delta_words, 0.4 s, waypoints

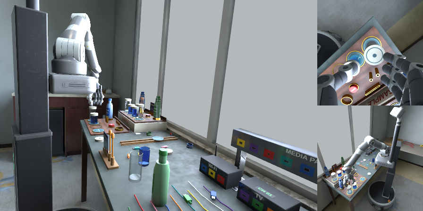R -514 252 1486, 1 100 3, 27 -4 96, 57, tips 0 -41 176, 30 38 178, 0 39 179, -30 39 178. Base. Camera 421, 1 15 99, 100 -8 0

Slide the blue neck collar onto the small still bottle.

R right 131 up 14 near 100 ccw 8 close 6t500503500i500497500m500497500r500498500 B500500500
